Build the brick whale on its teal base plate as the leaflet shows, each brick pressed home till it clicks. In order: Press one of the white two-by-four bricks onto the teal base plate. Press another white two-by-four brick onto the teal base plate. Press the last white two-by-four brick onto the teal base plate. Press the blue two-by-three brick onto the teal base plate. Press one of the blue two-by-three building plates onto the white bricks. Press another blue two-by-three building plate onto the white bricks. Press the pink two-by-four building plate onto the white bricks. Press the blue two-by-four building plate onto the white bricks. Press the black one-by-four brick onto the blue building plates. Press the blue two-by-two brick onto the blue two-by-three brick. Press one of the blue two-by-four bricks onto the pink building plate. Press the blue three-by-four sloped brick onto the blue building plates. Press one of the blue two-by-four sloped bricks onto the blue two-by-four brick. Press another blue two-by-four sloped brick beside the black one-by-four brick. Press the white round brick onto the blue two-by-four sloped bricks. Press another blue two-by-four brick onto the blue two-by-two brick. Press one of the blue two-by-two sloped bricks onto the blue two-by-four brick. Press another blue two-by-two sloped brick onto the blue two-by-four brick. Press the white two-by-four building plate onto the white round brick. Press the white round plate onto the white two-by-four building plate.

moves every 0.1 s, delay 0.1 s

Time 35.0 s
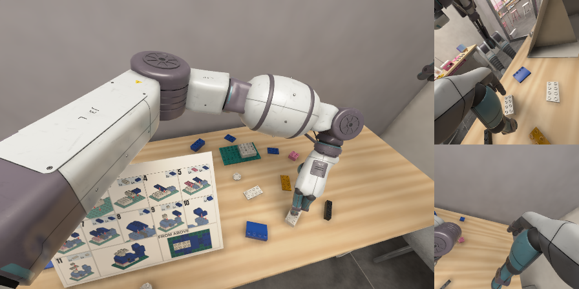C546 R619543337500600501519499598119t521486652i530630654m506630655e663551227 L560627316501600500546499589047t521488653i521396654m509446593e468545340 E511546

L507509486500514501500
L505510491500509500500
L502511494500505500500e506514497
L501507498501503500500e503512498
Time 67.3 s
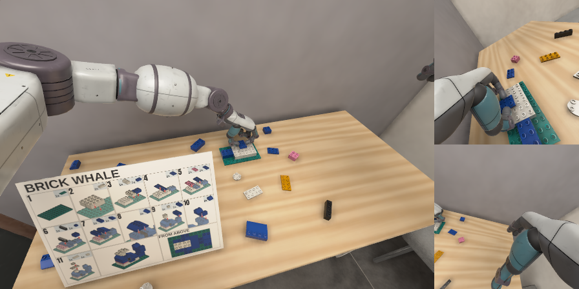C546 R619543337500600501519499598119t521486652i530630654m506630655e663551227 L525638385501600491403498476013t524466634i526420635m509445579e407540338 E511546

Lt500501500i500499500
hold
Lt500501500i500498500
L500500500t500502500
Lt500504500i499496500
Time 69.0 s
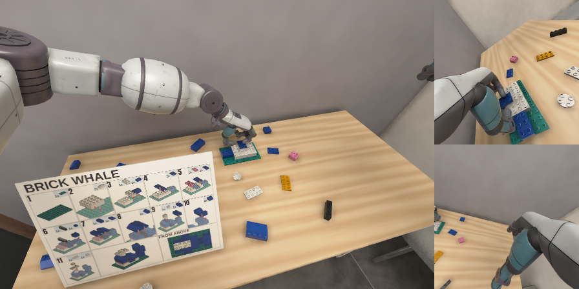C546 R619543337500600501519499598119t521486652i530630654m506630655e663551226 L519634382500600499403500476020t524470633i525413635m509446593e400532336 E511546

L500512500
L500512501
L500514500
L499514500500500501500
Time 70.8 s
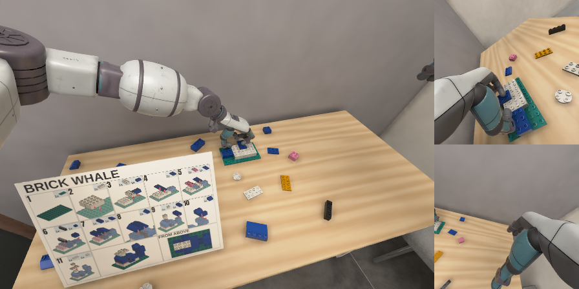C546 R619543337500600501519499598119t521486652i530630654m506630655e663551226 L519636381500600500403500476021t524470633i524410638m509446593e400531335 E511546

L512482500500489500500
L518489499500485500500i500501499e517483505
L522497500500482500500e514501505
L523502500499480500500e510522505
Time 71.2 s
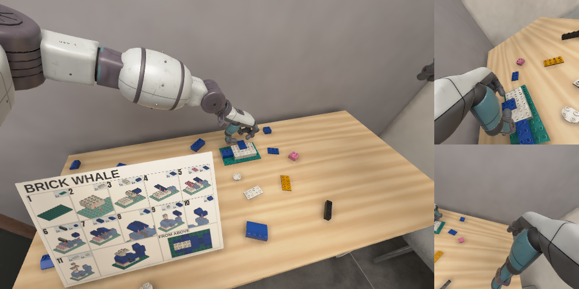C546 R619543337500600501519499598119t521486652i530630654m506630655e663551227 L523629382500600500408500461022t524471633i525411635m509446593e404523337 E511546

L527501501499475500500e511537505
L532500501500470500500e521536507
L536499502501468500500e534525509
L537500501501468500500e544517510
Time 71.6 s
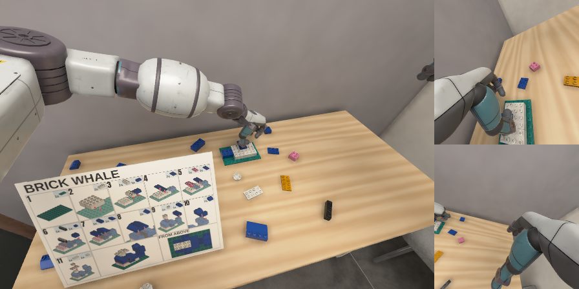C546 R619543337500600501519499598119t521486652i530630654m506630655e664551226 L535629382500600498428499431022t524471633i525411635m509446593e410535339 E511546

L535500501501470500500e547512509
L530501500501473501500
L525502500501477501500
L520506500501481501500
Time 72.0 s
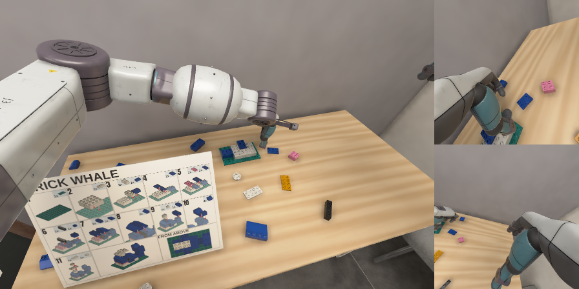C546 R619543337500600501519499598119t521486652i530630654m506630655e663551227 L550628382501600499464499407022t524471633i525411635m509446593e428541342 E511546

L516513500500485500500
L512519500500489500500e524513499
L507519500500493501500e517509499
L504513500
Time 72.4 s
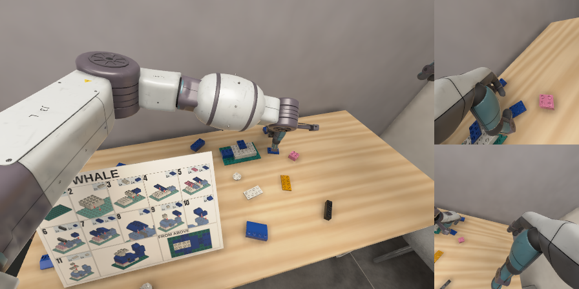C546 R619543337500600501519499598119t521486652i530630654m506630655e663551227 L557634382501600499487499401022t524471633i525411635m509446593e442546343 E511546

L501507500500499500500
hold
L500500500
hold
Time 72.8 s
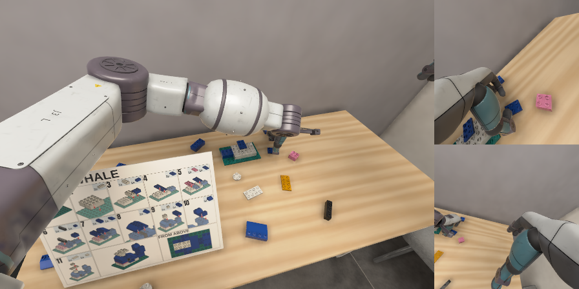C546 R619543337500600501519499598119t521486652i530630654m506630655e663551226 L558637382500600499490499401022t524471633i525411635m509446593e444548343 E511546

hold
L499505499
L498510497501500501500
L497513497
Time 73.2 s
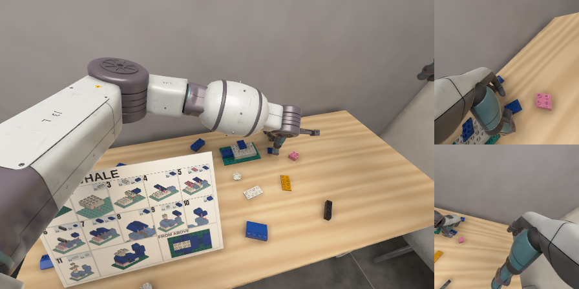C546 R619543337500600501519499598119t521486652i530630654m506630655e663551226 L558638382500600499490499401022t524471633i525411635m509446593e444549343 E511546

L498512497
L499511499
L500510500500501500500
L500508500e502500500
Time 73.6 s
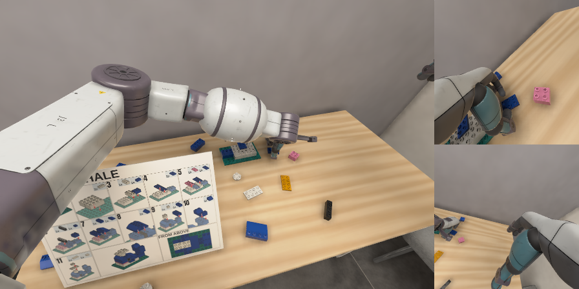C546 R619543337500600501519499598119t521486652i530630654m506630655e663551226 L557643381500600500489500401022t524471633i525411635m509446593e444552342 E511546

L499506500e501500500
hold
hold
hold
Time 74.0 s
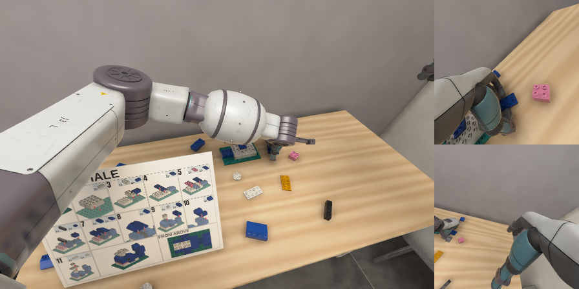C546 R619543337500600501519499598119t521486652i530630654m506630655e663551226 L557645381500600500489500401022t524471633i525412635m509446593e445553342 E511546

hold
Lt500497500i501503500
Lt500495500i501505500
hold
Li500505500
Li500505500
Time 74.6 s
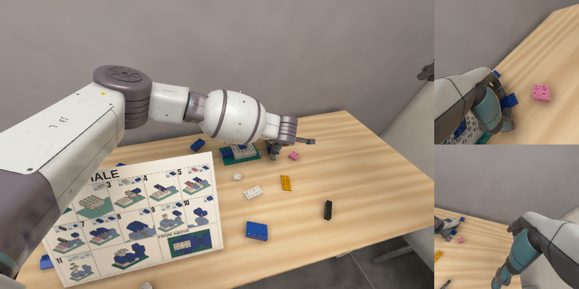C546 R619543337500600501519499598119t521486652i530630654m506630655e663551226 L557645381500600500489500401017t524468633i526415635m509446593e445553342 E511546

Lt500499500i501505500
Lt500498500i501505500
Lt500500499i500501499
Lt500495498i500505498m500500497
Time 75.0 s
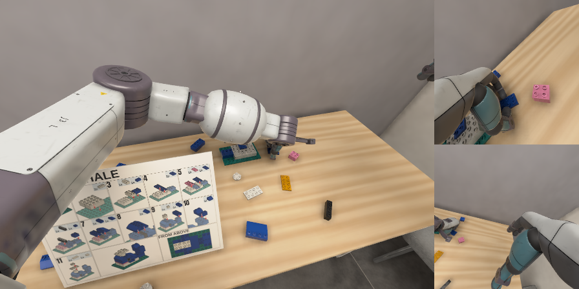C546 R619543337500600501519499598119t521486652i530630654m506630655e663551226 L557645381500600500489500401013t524467633i526420636m509446593e445553342 E511546

Lt501491497i501508496m500501496
L500499500t501491497
L500496500t501489496i502511495m500500496
L500491500m500500496
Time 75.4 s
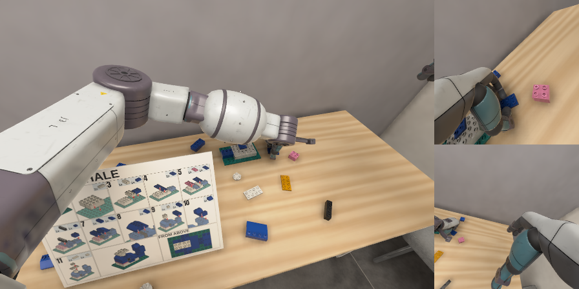C546 R619543337500600501519499598119t521486652i530630654m506630655e663551227 L557645381500600500489500401012t524466634i526420635m509446589e445552342 E511546

L500485500i502511496m500500496
L499478500500501500500m500500496e495486502
L497470499500504500500e489479502
L492470497500510500500m500500496e480478502
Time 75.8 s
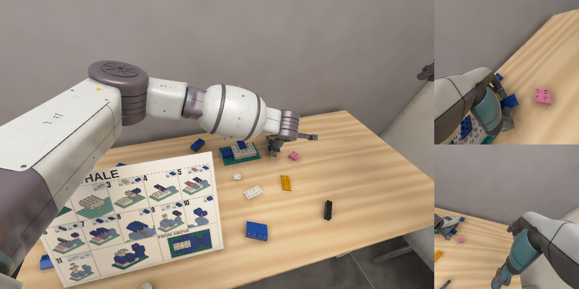C546 R619543337500600501519499598119t521486652i530630654m506630655e663551226 L557640381500600500489500401012t524466634i526420636m509446585e443549343 E511546

L485480496500517500500e468483500
L478492494500525500500m500499497e459488498
L474496495500530500500e452488495
L471501493500533500500e451489493
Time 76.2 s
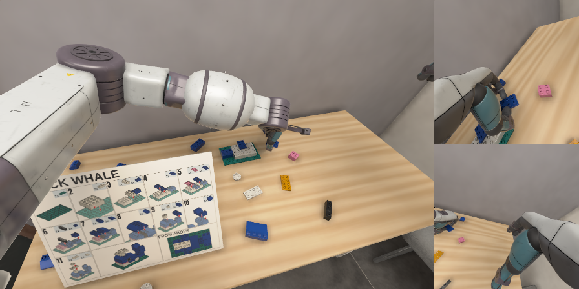C546 R619543337500600501519499598119t521486652i530630654m506630655e663551226 L551630380499600501465501406013t524466634i526421636m509446580e431541343 E511546

L471500493500534499500e455486492
L472501492499533500500m500499499
L474500493499531500500
L478500494499528499500
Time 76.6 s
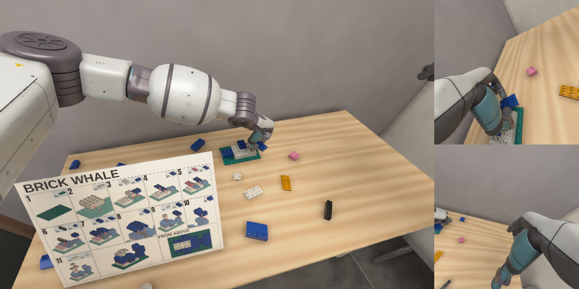C546 R619543337500600501519499598119t521486652i530630654m506630655e663551226 L539630376499600502425500434013t524466634i526421636m509445579e413535340 E511546

L481500495499524499500e486482495
L484503497499519500500
L487507498499515500500
L490512498499511500500
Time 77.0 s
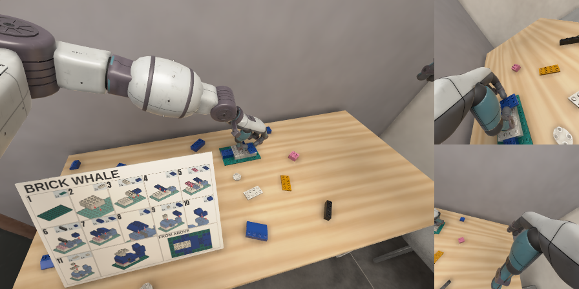C546 R619543337500600501519499598119t521486652i530630654m506630655e663551226 L531630374500600502406501465013t524466634i526421636m509444579e405529337 E511546

L494511499499507500500
L497508499500504500500
L499505499500501500500
hold
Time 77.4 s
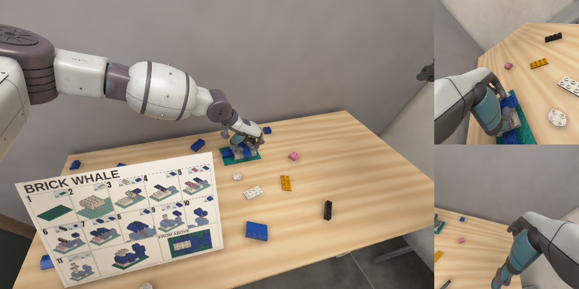C546 R619543337500600501519499598119t521486652i530630654m506630655e663551226 L528634373500600501403500476013t524466634i526421636m509444579e403533337 E511546

hold
hold
hold
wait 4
L500501503498499500500
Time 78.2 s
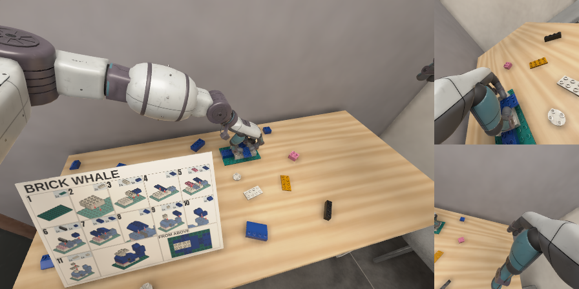C546 R619543337500600501519499598119t521486652i530630654m506630655e663551226 L528635373500600501403500476013t524466634i526421636m509444579e403533337 E511546

L500502506497499501500
L500503506497499501500
L499503505497499500500e503501501
L499504503498499500500e503501501
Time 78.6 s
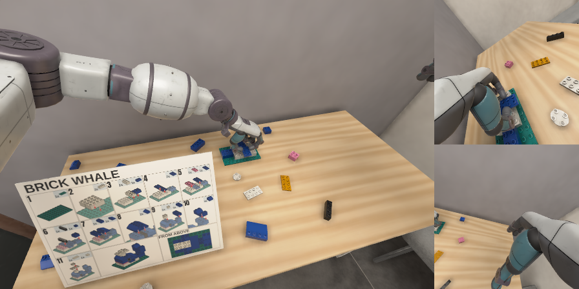C546 R619543337500600501519499598119t521486652i530630654m506630655e663551226 L528636375499600497403499475013t524466634i526421636m509444579e404535337 E511546

L500504501
L500505500
L500505500
L500504500
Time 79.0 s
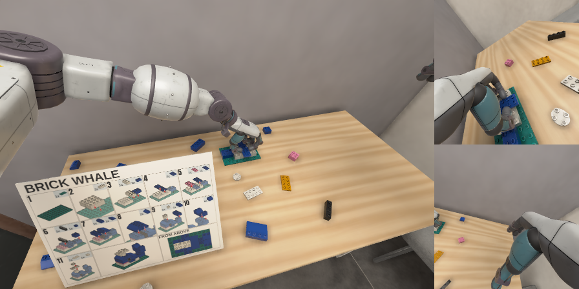C546 R619543337500600501519499598119t521486652i530630654m506630655e663551226 L527638375499600496403498474013t524466634i526421636m509444579e405535338 E511546

L500502500
hold
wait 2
L500505500t502484493i502515493
L500508500t503483492i503516492
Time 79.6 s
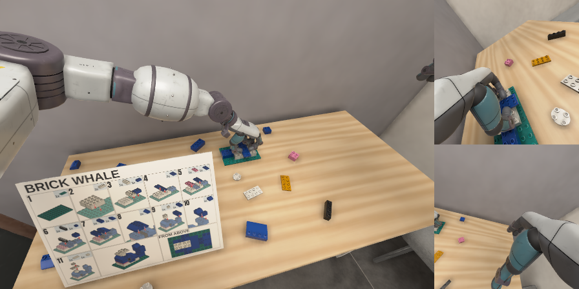C546 R619543337500600501519499598119t521486652i530630654m506630655e663551226 L527638376500600496403498474013t524466634i526420636m509444579e405536338 E511546

L500509500
L499509500t502482492
L499505500
L500501499t501487495i501512495
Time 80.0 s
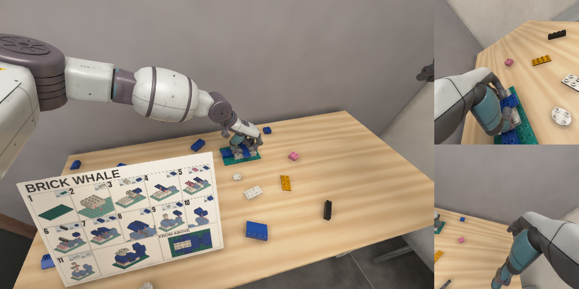C546 R619543337500600501519499598119t521486652i530630654m506630655e664551227 L528639376500600496403499474013t525466634i527421635m509444579e406537338 E511546

L500500499t500495498i500504498
Lt500501500i500499500
L499500500
Lt500502500i500499500
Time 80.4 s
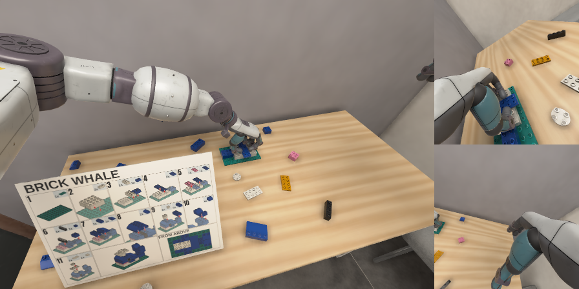C546 R619543337500600501519499598119t521486652i530630654m506630655e663551226 L527639375500600496403498475014t525466634i526420635m509444579e405536337 E511546

Li500498500
Lt501503500i500496500
Lt501504500i500495500
hold
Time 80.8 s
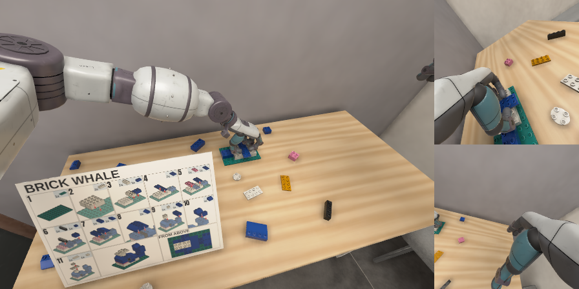C546 R619543337500600501519499598119t521486652i530630654m506630655e663551226 L527639375499600496403498474017t525469634i527418635m509444579e405536337 E511546

Lt500501500
L500499500
L500492500
L499486500i499499500m500501503
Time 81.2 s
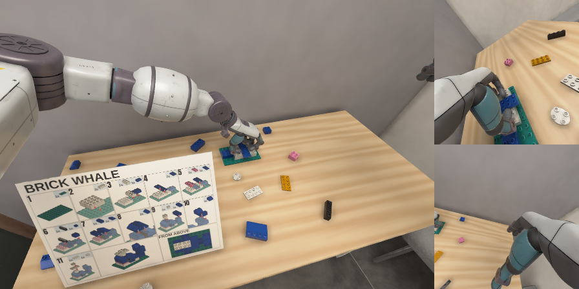C546 R619543337500600501519499598119t521486652i530630654m506630655e663551226 L527639375499600496403498474022t525471634i527415635m509444579e405536337 E511546

L493488498501500500500t499499499m500502508e491489497
L486495496502500500500m500502509e486489495
L484499495503500500500m500501509
L486502496m500499506
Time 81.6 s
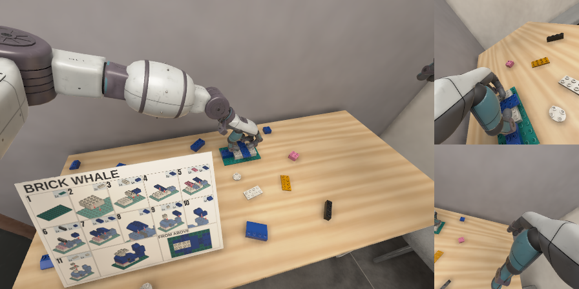C546 R619543337500600501519499598119t521486652i530630654m506630655e663551226 L524634375500600497403499474020t525471633i526414635m509446586e401532336 E511546

L492506498501500500500m500499504
L497508500
L500511500m500500501
L500513500m500500501
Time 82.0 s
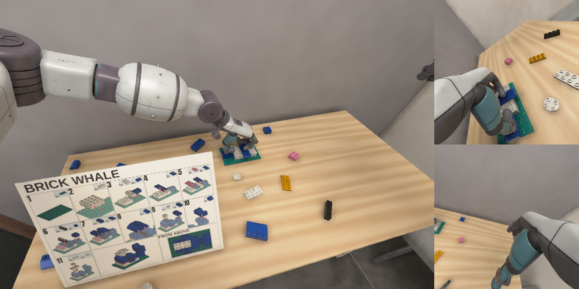C546 R619543337500600501519499598119t521486652i530630654m506630655e664551226 L521636374500600500403500474020t524470633i526414635m509446592e398533335 E511546

L500512499
L499513499i499499502
L499513499i499498503
L498511499i499498504
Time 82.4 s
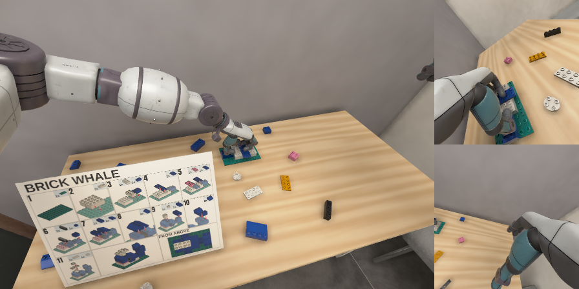C546 R619543337500600501519499598119t521486652i530630654m506630655e663551227 L521638374501600500403501474020t524470633i526415632m509446593e398535335 E511546

L497505499i499497505e502496501
L497499499i499496506
L498499499
Li499497504
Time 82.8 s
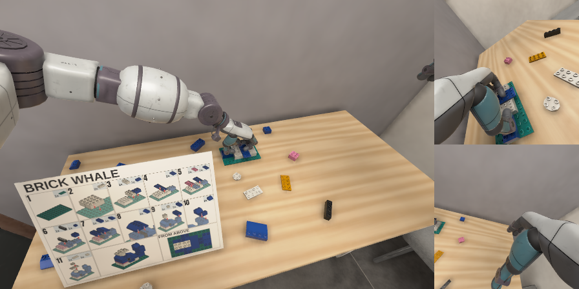C546 R619543337500600501519499598119t521486652i530630654m506630655e663551227 L521637374501600500403501474020t524470633i525414635m509446593e398533335 E511546

hold
hold
L500502500
L500500500i500497501
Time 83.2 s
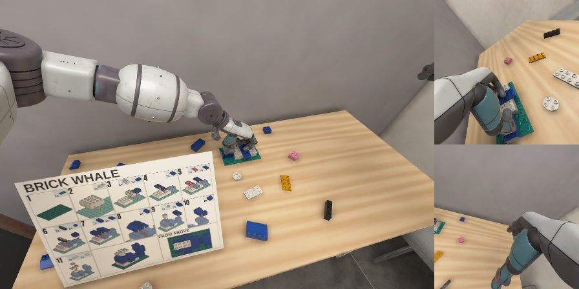C546 R619543337500600501519499598119t521486652i530630654m506630655e663551227 L520636374500600500403500474020t524470633i525414637m509446593e398533335 E511546

L499493500
L496486499i500497500
L487481495500503500500t500504500i500497498
L475483491500506500500t499507503i499495500e474494488
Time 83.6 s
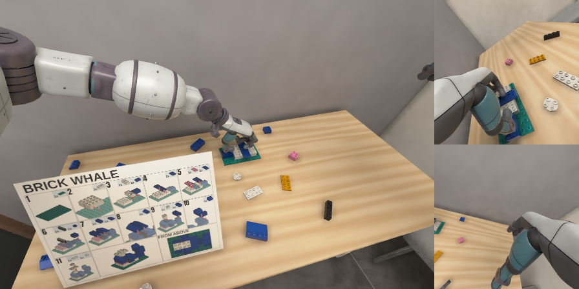C546 R619543337500600501519499598119t521486652i530630654m506630655e663551226 L519632373500600500403500475022t524470633i525411637m509446593e397531334 E511546

L461490486500509500500t498508506i498494504e464500482
L449497482500511500500e454507475
L442501478499513500500t499503503e449512469
L439502477499513501500e450513466
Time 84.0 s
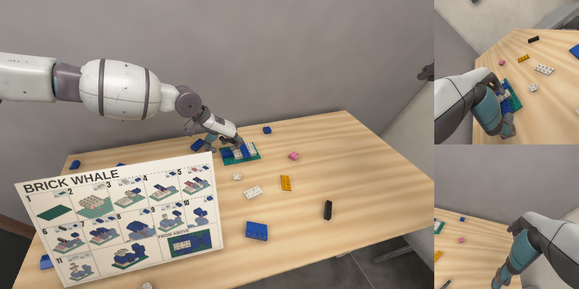C546 R619543337500600501519499598119t521486652i530630654m506630655e663551226 L504629368500600501401500487033t523478638i523404640m509446593e381531327 E511546

L438501478499514501500e452512463
L437502476499514501500e456509462
L438500477499514500500t501500500e460506461
L438502477499514501500e462505460
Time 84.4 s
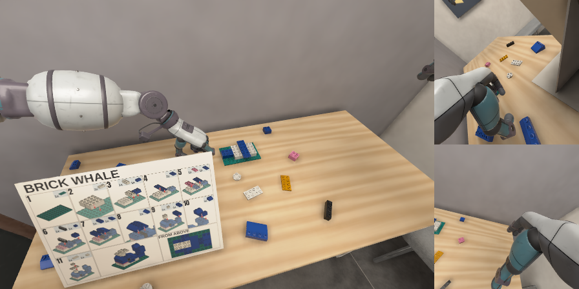C546 R619543337500600501519499598119t521486652i530630654m506630655e663551226 L475629357500600501400500509034t523479639i523404641m509446593e360535311 E511546

L438501477499514501500e467503461
L438501477499514501500e470502461
L438500478499514501500e473501461
L437502477499514502500e476501462
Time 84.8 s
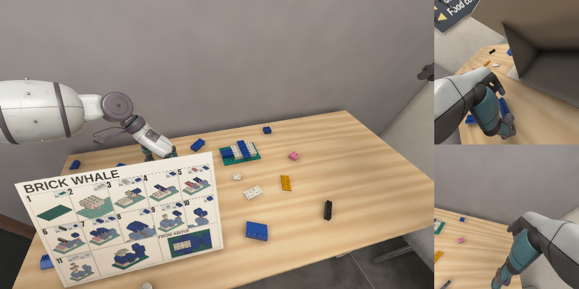C546 R619543337500600501519499598119t521486652i530630654m506630655e663551226 L448629347501600501405500530034t524479639i523404641m509446593e345537293 E511546

L437501477499513502500e479499463
L438501477499513501500
L441501478499513501500
L445501479499513502500
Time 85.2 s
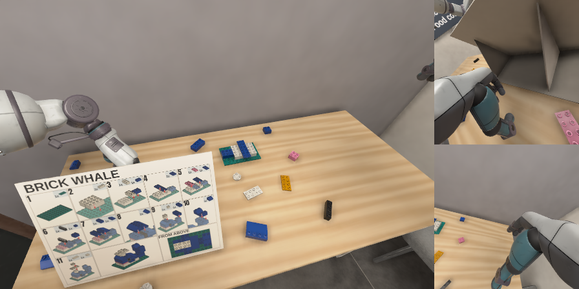C546 R619543337500600501519499598119t521486652i530630654m506630655e663551226 L422629337501600501412500548034t524479639i523404641m509446593e334537275 E511546

L452501483499511502500
L459503486499509502500
L468509488499507501500
L475514491499506501500
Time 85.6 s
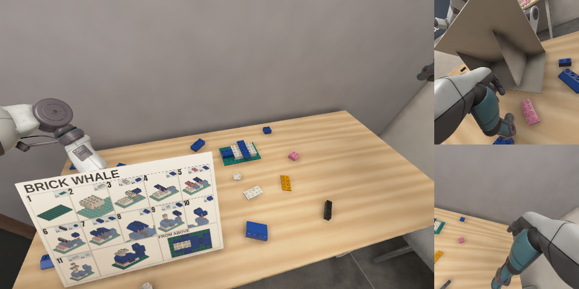C546 R619543337500600501519499598119t521486652i530630654m506630655e663551226 L403630330501600501421500561034t524479639i523404641m509446593e329537262 E511546

L483515494499504501500
L489513497499502501500
L495508498
hold
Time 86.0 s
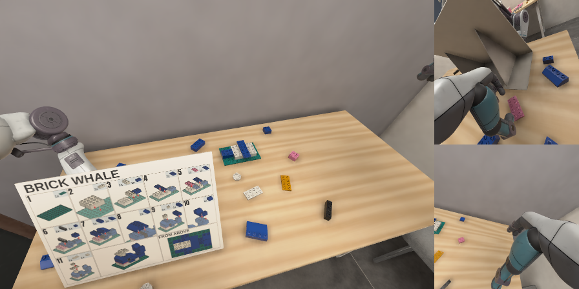C546 R619543337500600501519499598119t521486652i530630654m506630655e663551226 L396636328500600500424500565034t524479639i523404641m509446593e329538260 E511546

L500500500
hold
hold
L499505499
L498509498
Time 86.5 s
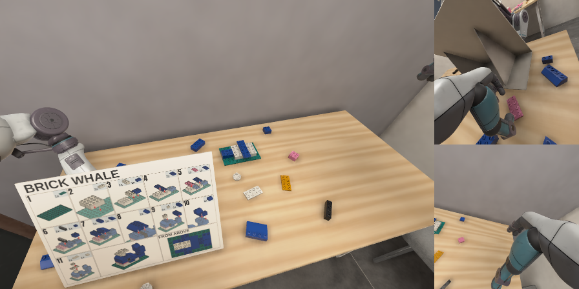C546 R619543337500600501519499598119t521486652i530630654m506630655e663551226 L396636328500600500424500565034t524479639i523404641m509446593e329538260 E511546

L498511497
L498511497
L499511498
L500510499
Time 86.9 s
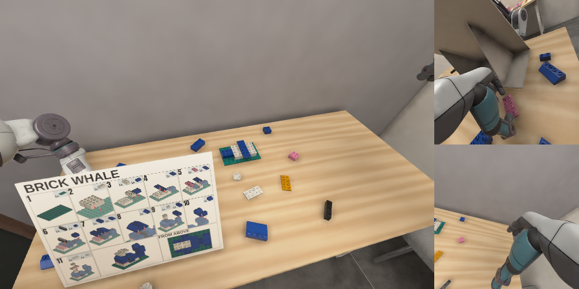C546 R619543337500600501519499598119t521486652i530630654m506630655e663551226 L395641326500600500424500565034t524479639i523404641m509446593e329539260 E511546

L500508500
L500506501
L500504500t499500500
hold
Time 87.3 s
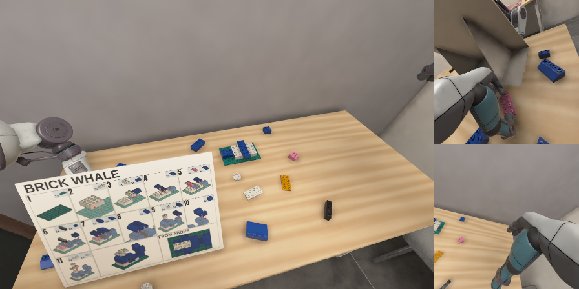C546 R619543337500600501519499598119t521486652i530630654m506630655e663551227 L395644327500600500424500565034t524479639i523404641m509446593e329539262 E511546

hold
Lt499497500i500503500
Lt500496499i501505499m500500498
Lm500500497
L501500500m500500497
L501495500t500496500i500503500m500500498
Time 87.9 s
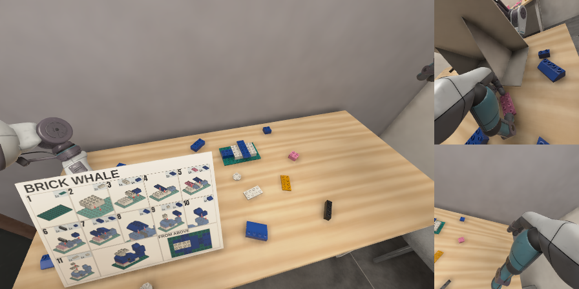C546 R619543337500600501519499598119t521486652i530630654m506630655e663551227 L395644326500600500424500565033t524479638i523405640m509446590e329539261 E511546

L501489500
L502482500
L508473503500501500500t500496499i500505499m500500498
L517468507500503500500t501495499
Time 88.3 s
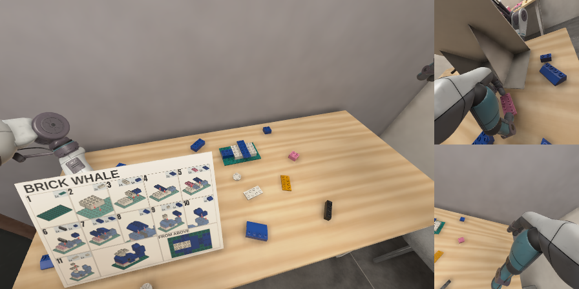C546 R619543337500600501519499598119t521486652i530630654m506630655e663551226 L396638326500600500424500565032t524478639i523405641m509446589e329539260 E511546

L532475512500505500500i501506498m500500498e507497523
L545487517499506500500t500494498i501507498e514496539
L554495522499506501500t500493498m500500499e521497551
L558500523500507500500t500492498i501508498m500500498e527499556
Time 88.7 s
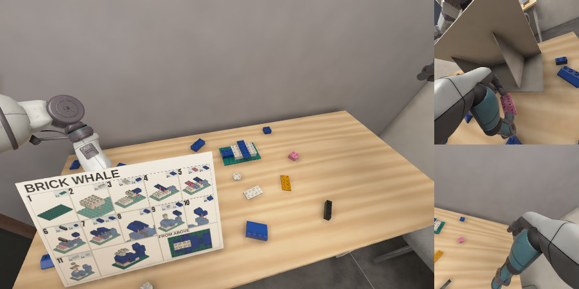C546 R619543337500600501519499598119t521486652i530630654m506630655e663551227 L408629331500600500428500570032t524478639i523406641m509446587e332537269 E511546

L560500523500508499500t500491498
L560499522500508499500
L561500522501507500500t500490498i501510498m500500499
L561500523501507500500e542499552
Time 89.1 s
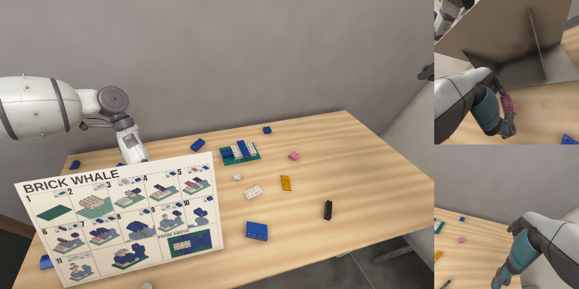C546 R619543337500600501519499598119t521486652i530630654m506630655e663551227 L434628341499600500437500577032t524478638i523406641m509445585e345537293 E511546

L560500523500508499500t500489498i501511497m500500499e546499550
L560500523500508499500t501488497i502512496m500500498e547502545
L560500523501507499500e550504542
L559500522501507500500t500487497i502513496e554504540
